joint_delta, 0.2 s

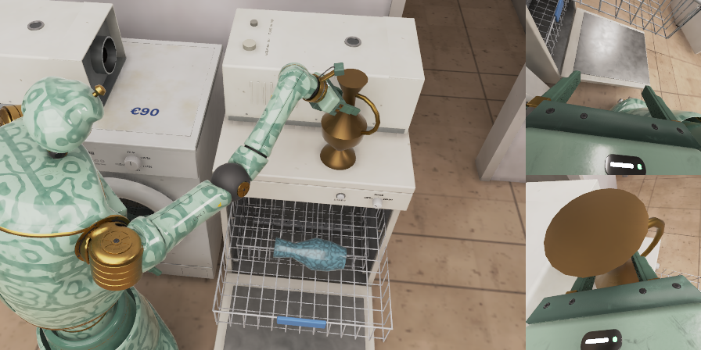R joints 92 -6 -13 46 139 91 3, 824 -188 541, 77 -25 -59, -31 -95 -1, 60. L joints -10 20 -37 99 -145 26 -45, 284 22 23, 40 -68 -61, -78 -61 17, 110. Torso joints 215. Camera 17 -806 1420, 41 49 -77, 78 -63 1

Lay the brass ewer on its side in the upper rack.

R505497505475503471514460 L501500500500501500500500
